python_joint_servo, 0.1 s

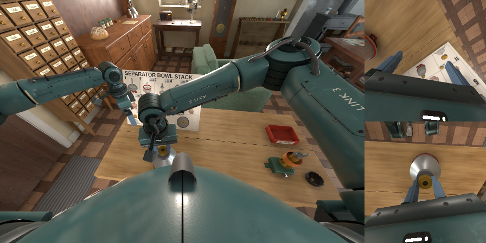R joints 96 0 -106 104 -87 73 -86, 315 73 159, 0 0 -100, -16 99 0, 32. L joints 83 47 -91 92 85 -84 -14, 498 248 152, 0 1 -100, 86 52 0, 110. Torso joints 449. Base. Head 0 50. Camera 106 0 572, 64 0 -77, 0 -100 0
right.servo_j([1.684, 0.004, -1.848, 1.818, -1.523, 1.279, -1.509])
right.gripper.move(0.032)
left.servo_j([1.444, 0.823, -1.591, 1.601, 1.477, -1.466, -0.242])
left.gripper.move(0.110)
torso.move(0.449)
base.move(0.000, 0.000, 0.000)
head.move(0.001, 0.874)

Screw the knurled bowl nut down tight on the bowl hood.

right.servo_j([1.710, 0.001, -1.865, 1.820, -1.507, 1.258, -1.022])
right.gripper.move(0.023)
left.servo_j([1.447, 0.822, -1.589, 1.601, 1.479, -1.469, -0.242])
torso.move(0.447)
